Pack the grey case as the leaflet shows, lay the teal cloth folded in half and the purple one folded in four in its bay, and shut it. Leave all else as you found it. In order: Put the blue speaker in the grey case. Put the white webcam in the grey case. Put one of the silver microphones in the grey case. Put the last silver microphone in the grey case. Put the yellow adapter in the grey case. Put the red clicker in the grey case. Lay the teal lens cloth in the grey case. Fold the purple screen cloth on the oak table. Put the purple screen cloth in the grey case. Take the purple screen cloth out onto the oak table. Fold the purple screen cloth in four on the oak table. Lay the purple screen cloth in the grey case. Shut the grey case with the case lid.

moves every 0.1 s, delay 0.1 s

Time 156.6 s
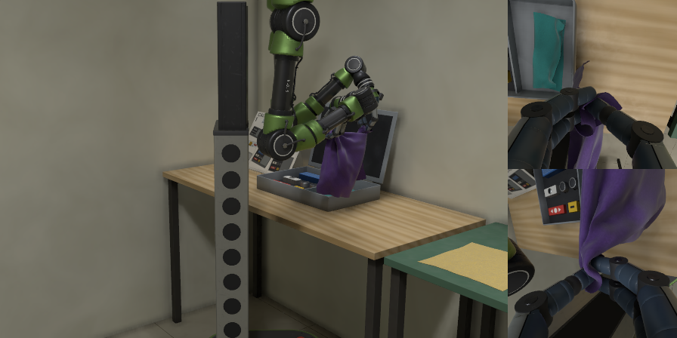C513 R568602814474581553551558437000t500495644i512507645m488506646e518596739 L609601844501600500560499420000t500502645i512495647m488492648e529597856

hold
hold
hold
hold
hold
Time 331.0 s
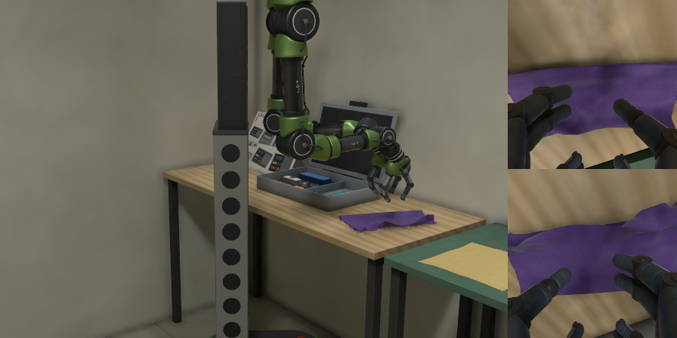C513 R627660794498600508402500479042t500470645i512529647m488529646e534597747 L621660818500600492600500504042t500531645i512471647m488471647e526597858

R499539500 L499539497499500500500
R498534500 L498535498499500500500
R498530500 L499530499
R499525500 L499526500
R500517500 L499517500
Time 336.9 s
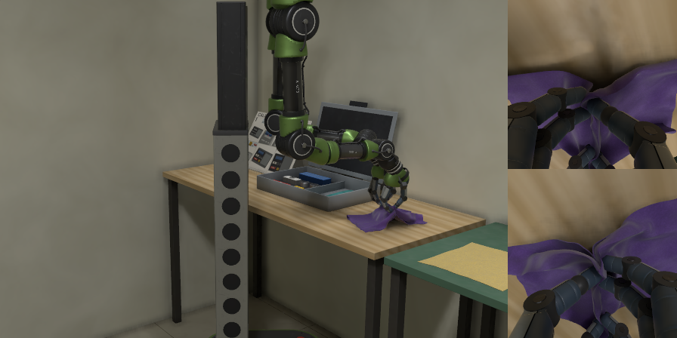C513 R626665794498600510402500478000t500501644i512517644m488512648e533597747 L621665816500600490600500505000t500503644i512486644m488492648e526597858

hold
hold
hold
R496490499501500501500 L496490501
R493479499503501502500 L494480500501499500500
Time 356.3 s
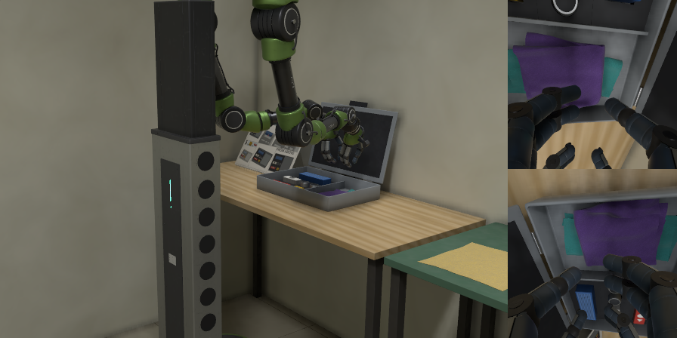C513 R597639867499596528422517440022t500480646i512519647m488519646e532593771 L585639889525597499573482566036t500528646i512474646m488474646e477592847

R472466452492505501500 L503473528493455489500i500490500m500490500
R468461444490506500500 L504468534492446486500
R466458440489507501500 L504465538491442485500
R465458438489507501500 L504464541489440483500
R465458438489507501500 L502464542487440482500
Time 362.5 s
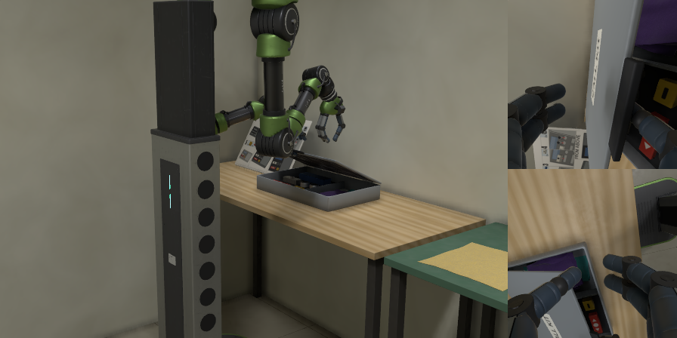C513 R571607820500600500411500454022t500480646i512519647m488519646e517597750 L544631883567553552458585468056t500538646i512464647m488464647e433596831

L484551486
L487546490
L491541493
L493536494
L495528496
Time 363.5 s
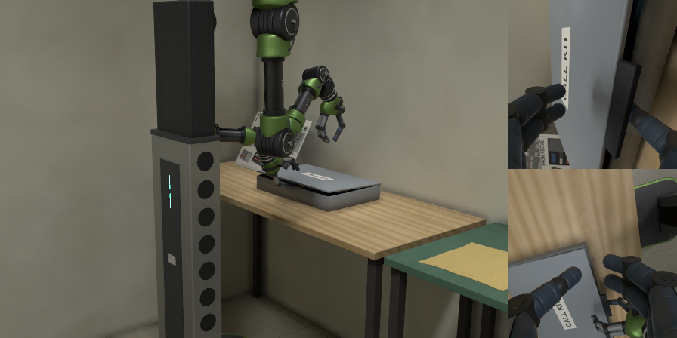C513 R571607820500600500411500454022t500480646i512519647m488519646e517597750 L539658878567553552458585468055t500537645i512464647m488464647e428595830

L499506499
L499505499
L499505499t500500501
L499505499
L499505499
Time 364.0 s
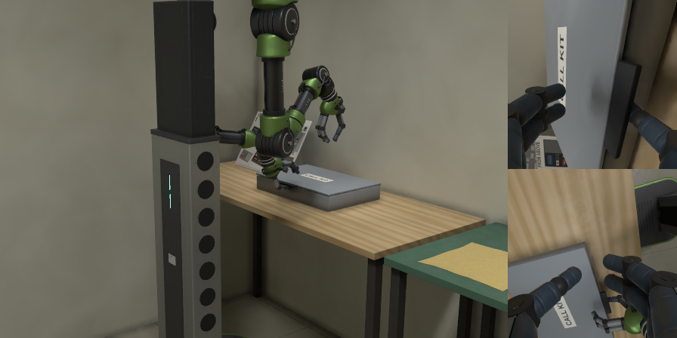C513 R571607820500600500411500454022t500480646i512519647m488519646e517597750 L539661878567553552458585468056t500538646i512464647m488464647e429595830

L499505499t500499500
L497507498
L494508495
L486506489
L480501484
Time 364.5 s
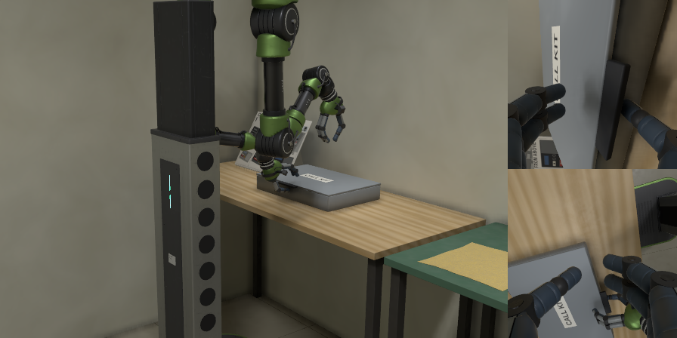C513 R571607820500600500411500454022t500480646i512519647m488519646e517597750 L537663877567553552458585468055t500537646i512464647m488464647e427595830

L477491483
L479480484
L484463488
L489451492
L493450495
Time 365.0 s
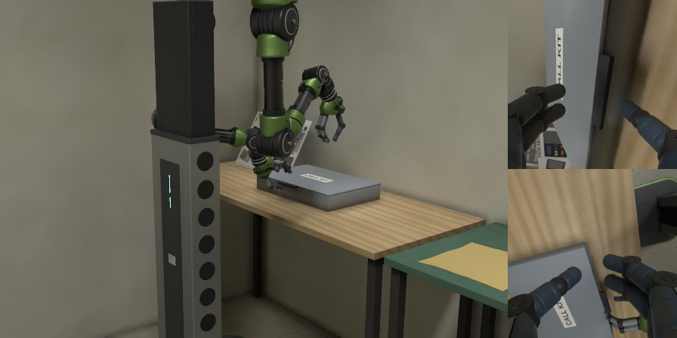C513 R571607820500600500411500454022t500480646i512519647m488519646e517597750 L530654871567553552458585468055t500537646i512464647m488464647e417591829

L495457496
L497473497
hold
hold
L500498500
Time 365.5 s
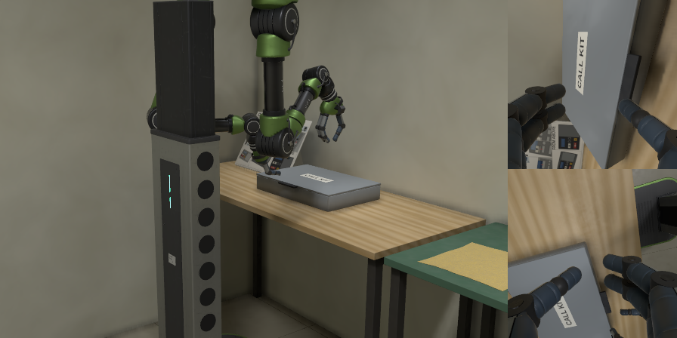C513 R571607820500600500411500454022t500480646i512519647m488519646e517597750 L528643870567553552458585468055t500537646i512464647m488464647e414590829

hold
hold
hold
hold
hold
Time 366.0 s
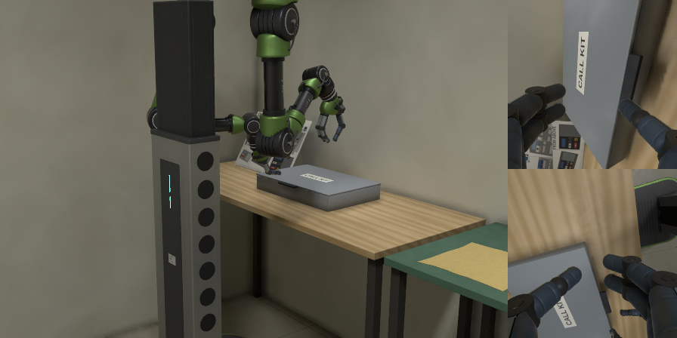C513 R571607820500600500411500454022t500480646i512519647m488519646e517597750 L529643871567553552458585468055t500537646i512464647m488464647e414590829

hold
hold
hold
hold
hold
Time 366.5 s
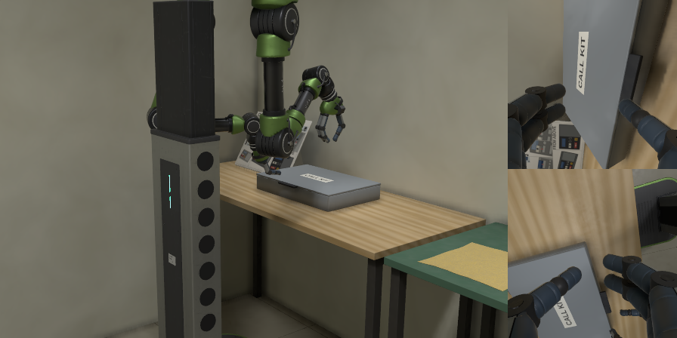C513 R571607820500600500411500454022t500480646i512519647m488519646e517597750 L529643871567553552458585468055t500537646i512464647m488464647e414590829

done
